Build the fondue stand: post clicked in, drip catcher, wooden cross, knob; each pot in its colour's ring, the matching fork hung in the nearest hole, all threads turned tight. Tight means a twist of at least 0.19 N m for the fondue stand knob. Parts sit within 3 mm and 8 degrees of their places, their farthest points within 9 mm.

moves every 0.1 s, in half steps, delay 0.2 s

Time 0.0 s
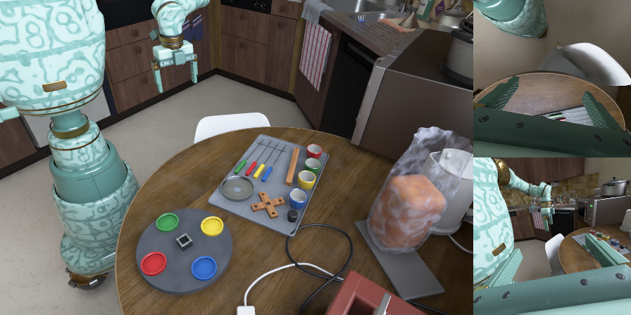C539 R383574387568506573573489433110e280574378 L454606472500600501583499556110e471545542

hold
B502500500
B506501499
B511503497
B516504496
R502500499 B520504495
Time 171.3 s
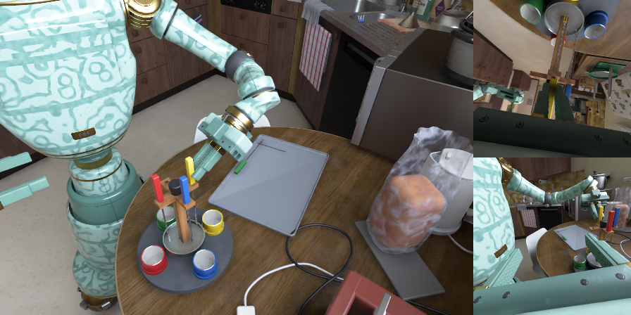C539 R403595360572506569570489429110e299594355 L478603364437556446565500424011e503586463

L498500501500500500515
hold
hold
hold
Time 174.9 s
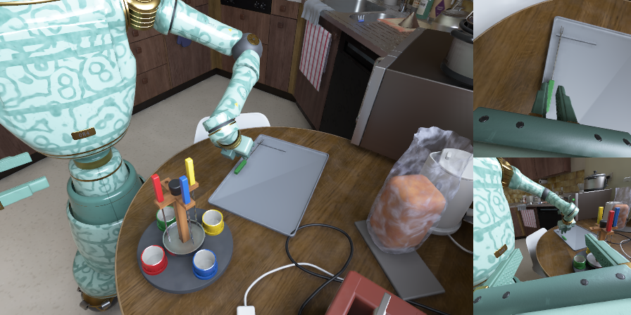C539 R403595360572506569570489429110e299594355 L506646434527583550588500452015e508576473

hold
hold
L499504503
L499512503
L501520502
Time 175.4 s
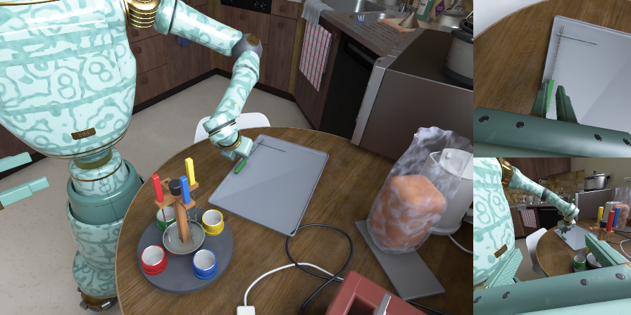C539 R403595360572506569570489429110e299594355 L506646434527583550588500452015e508577472

L502524503
L502526503
L502524503
L501516502
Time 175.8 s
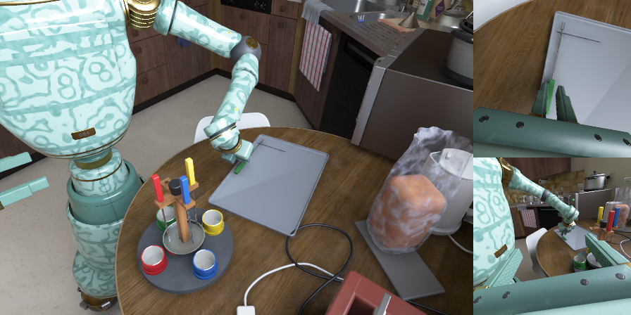C539 R403595360572506569570489429110e299594355 L507651435526583550588501452015e507579472

L499510503
hold
hold
L500500500500500500485
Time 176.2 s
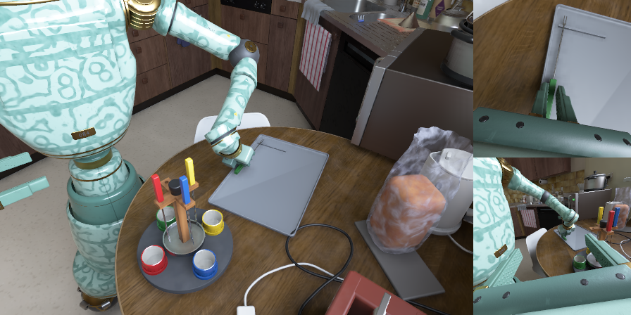C539 R403595360572506569570489429110e299594355 L507655435527583550588500452015e506581472

hold
hold
hold
hold
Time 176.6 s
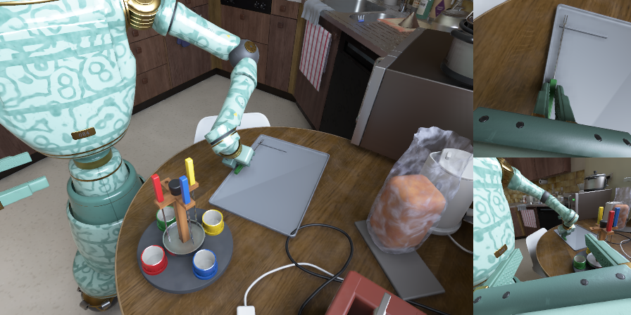C539 R403595360572506569570489429110e299594355 L507655435527582550588500452011e506581472

hold
L500490500
L498476497498500501500
L493456490492500506500
L488440482486502512500
L483436471481504518500
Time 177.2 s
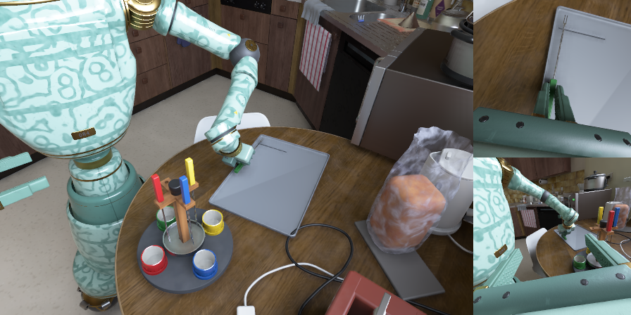C539 R403595360572506569570489429110e299594355 L507652435526583549588500452011e506580473

L477436462476506521500
L474434455474506522500
L472434451474506522500
L470432448472506524500e504482509
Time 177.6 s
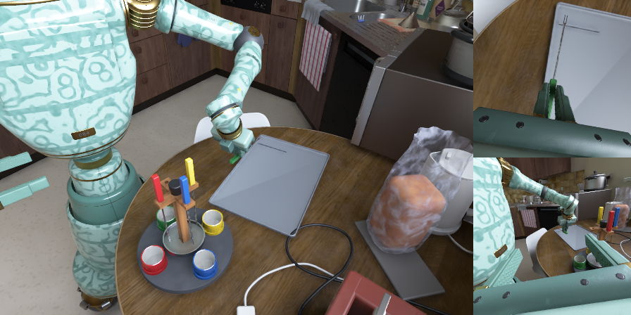C539 R403595360572506569570489429110e299594355 L503639428517592535586503449011e509572477

L467430448472506524500
L467430448472506524500
L468430446472506524500
L466432446472506524500
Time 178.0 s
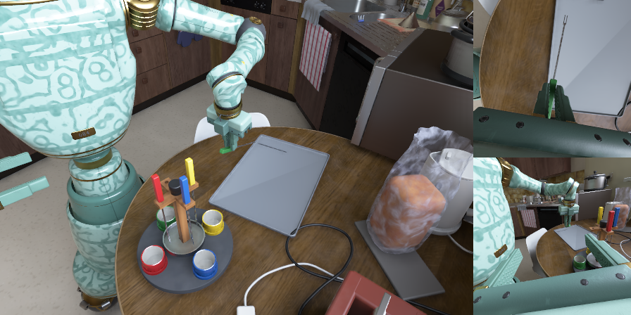C539 R403595360572506569570489429110e299594355 L496624417502599515583507444011e510567479

L466432446471506522500
L467432445471506522500
L466430443472508524500
L463430443472508524500
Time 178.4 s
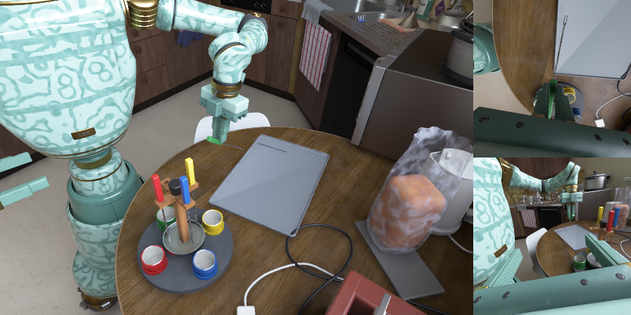C539 R403595360572506569570489429110e299594355 L489608405485599493578508438011e511564478

L462428441472506524500
L462428441472506524500
L464428440472506524500
L464430440471506522500
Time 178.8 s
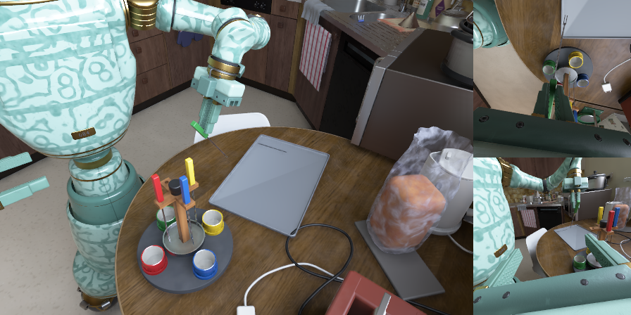C539 R403595360572506569570489429110e299594355 L481593392467591475573508432011e512564473

L462430441471506522500e492522457
L463434443472506524500
L467442448472506524500
L471452454475504520500
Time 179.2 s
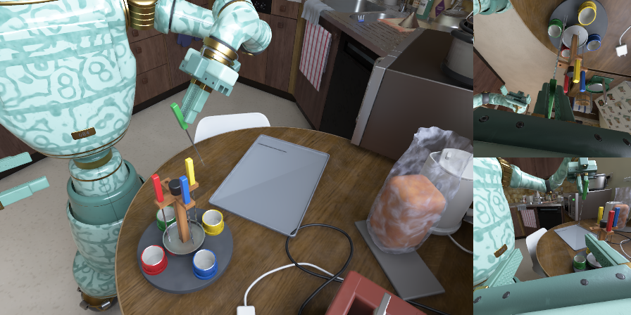C539 R403595360572506569570489429110e299594355 L473577378451577459569505427011e511567464

L476464461478504517500
L482480474485502513500
L490492485493502507500
L494498495
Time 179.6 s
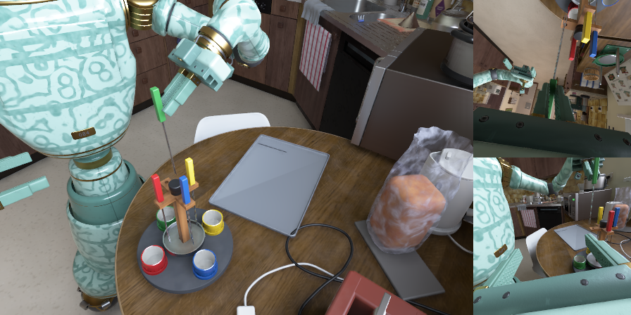C539 R403595360572506569570489429110e299594355 L467566367438559448565501424011e508572456

hold
hold
hold
hold
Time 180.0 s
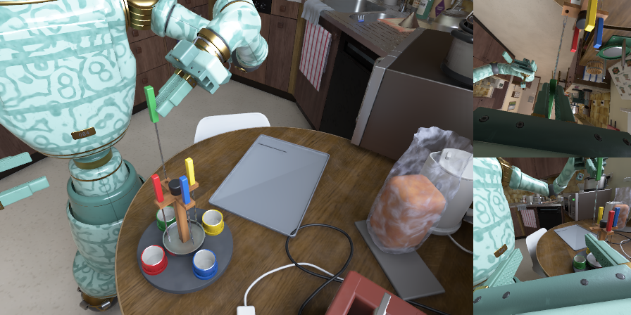C539 R403595360572506569570489429110e299594355 L465565365436556447564501423011e507574455

L500502500
L500506500
L498510501
L498514501
L500514500
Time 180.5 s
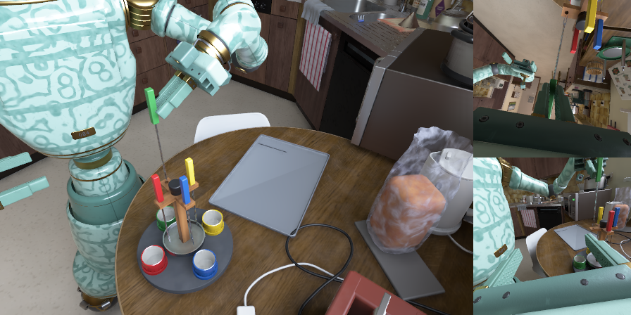C539 R403595360572506569570489429110e299594355 L465566365436556447564501423011e507574455

L500512500
L499508503
L499504503
hold
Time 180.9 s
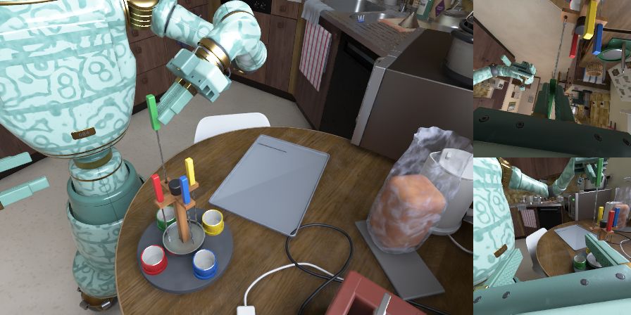C539 R403595360572506569570489429110e299594355 L465569365436556447564501423011e507576456

hold
L498504501
L498510501
L498518501
L498526501497500499500
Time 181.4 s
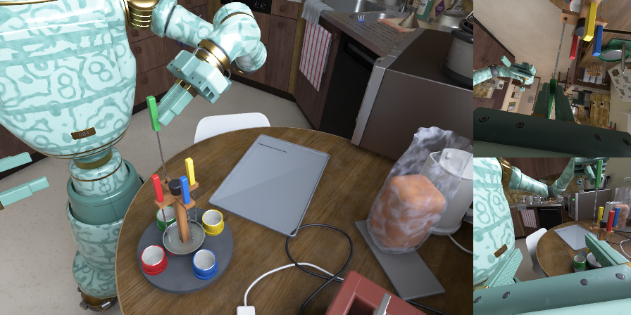C539 R403595360572506569570489429110e299594355 L465570365436556447564501423011e507576456

L498536501
L500546500
L501556502
L501566502
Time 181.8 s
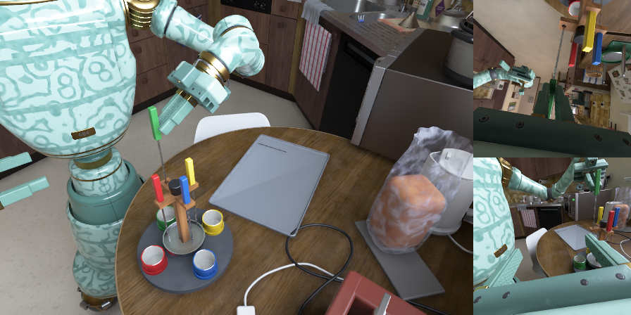C539 R403595360572506569570489429110e299594355 L465576365436555446564500423011e505580458

L501568502
L501566502
L499560503502498499500
L498550501
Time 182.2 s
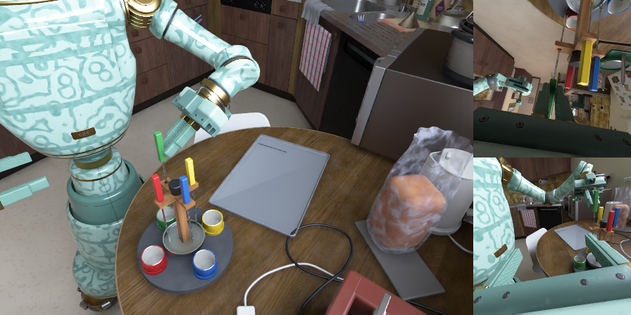C539 R403595360572506569570489429110e299594355 L465590365436555446564500423011e502586462

L498536501
L501524502
L501514502
L500508500
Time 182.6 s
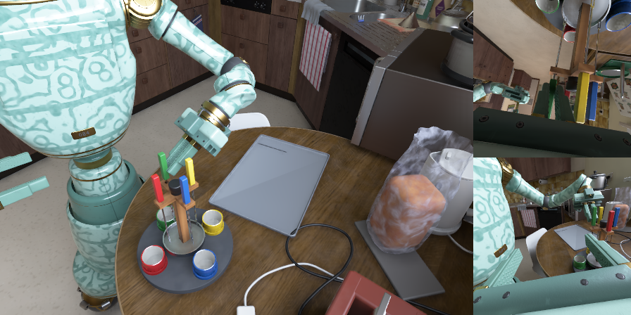C539 R403595360572506569570489429110e299594355 L465602365437556446565500424011e499591464

hold
hold
hold
L500502500500500500510
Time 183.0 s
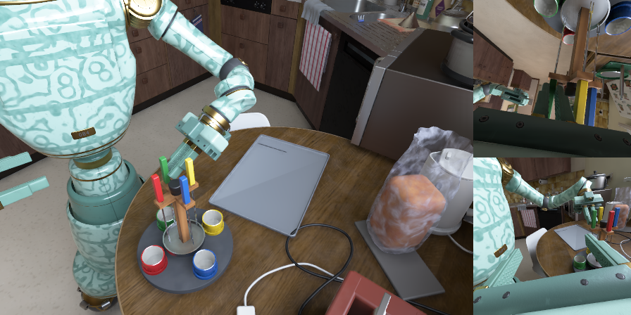C539 R403595360572506569570489429110e299594355 L465604365437556446565500424011e498592465

L500502500500500500508
hold
hold
L505494507e499502503
L513486515
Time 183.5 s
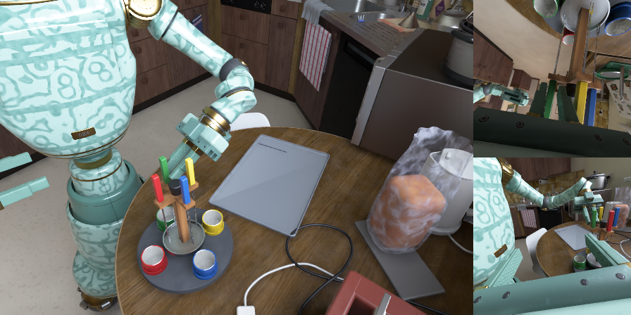C539 R403595360572506569570489429110e299594355 L465604365437556446565500424019e498592465

L527474530
L543460546
L550452560
L549452566
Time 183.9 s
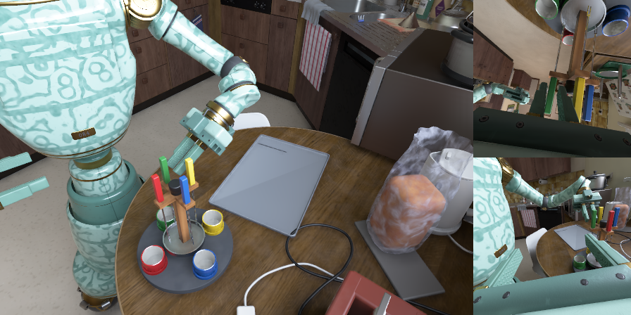C539 R403595360572506569570489429110e299594355 L469601369437556446565500424019e500591468

L540460560500502500540
L526472542500502500540
L516486523500500500540
L506494508500500500540
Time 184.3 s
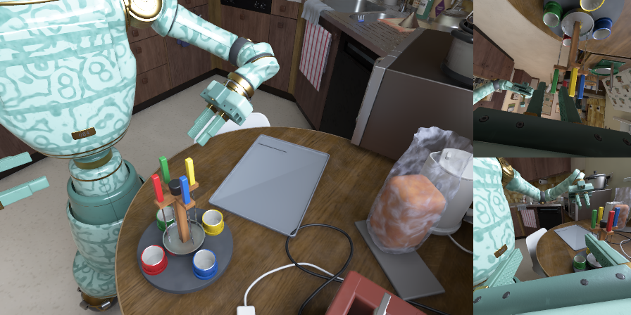C539 R403594360572506569570489429110e299594355 L479591382437556446565499424040e505581481

L499498503500500500537
hold
hold
hold
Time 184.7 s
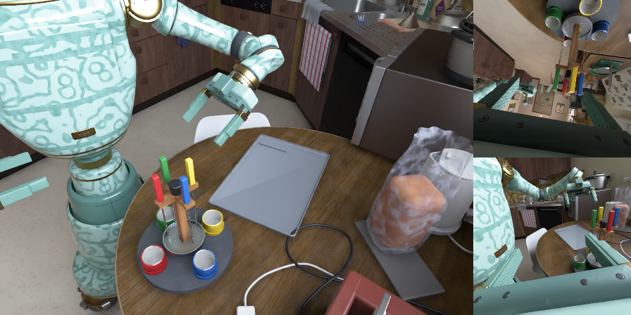C539 R403595360572506569570489429110e299594355 L481589385437556446565499424109e505578484

hold
hold
hold
hold
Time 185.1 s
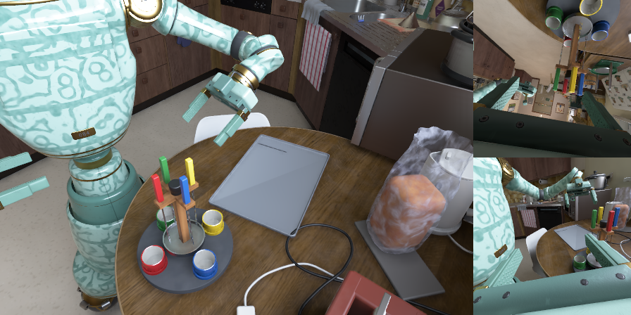C539 R403595360572506569570489429110e299594355 L481589385437556446565499424110e505578484

hold
hold
hold
hold
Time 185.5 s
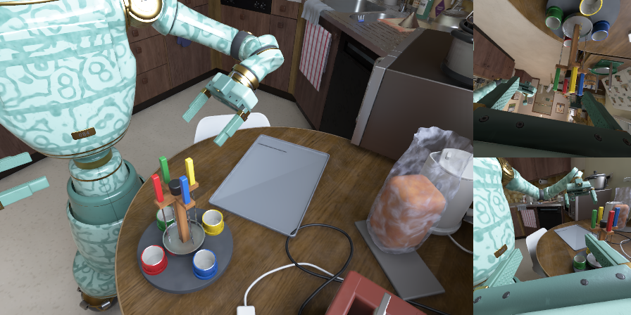C539 R403595360572506569570489429110e299594355 L481589385437556446565499424110e505578484

done
